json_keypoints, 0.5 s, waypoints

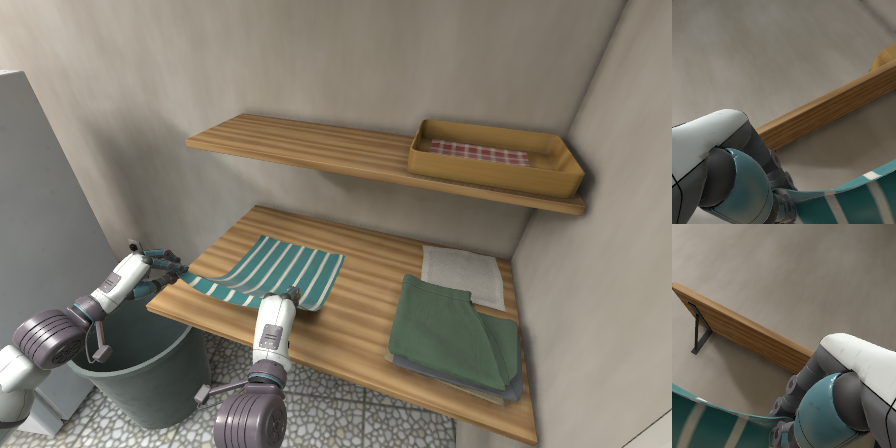R 658 -150 962, 83 17 -53, 53 4 84, 0, tips 22 47 154, 32 62 155, 6 61 155. L 659 144 963, 83 -19 -52, -52 6 -85, 0, tips 20 -49 154, 30 -64 155, 6 -63 154. Base. Camera 246 -394 1504, 78 26 -57, 33 -94 2
{"right": {"points": [558.4, -170.1, 1025.8, 652.5, -150.0, 953.5, 663.2, -149.2, 970.4], "thumb": [21.8, 46.6, 153.8], "index": [31.9, 61.6, 154.7], "middle": [6.0, 60.8, 155.1]}, "left": {"points": [559.3, 166.9, 1026.3, 653.6, 144.1, 955.0, 664.1, 143.0, 972.0], "thumb": [20.0, -49.3, 154.3], "index": [29.8, -64.3, 155.4], "middle": [5.9, -63.2, 154.2]}, "base": [0.0, 0.0, 0.000]}

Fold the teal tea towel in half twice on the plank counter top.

{"right": {"points": [580.3, -170.7, 1124.6, 664.3, -150.8, 1040.6, 677.1, -150.1, 1056.0], "thumb": [23.6, 67.6, 146.2], "index": [29.4, 48.4, 149.5], "middle": [6.5, 54.6, 151.8]}, "left": {"points": [580.8, 166.2, 1125.1, 664.5, 143.6, 1041.6, 677.4, 142.5, 1057.3], "thumb": [23.4, -72.3, 145.5], "index": [28.8, -48.4, 149.1], "middle": [5.8, -58.3, 151.5]}, "base": [-0.1, 0.0, 0.000]}
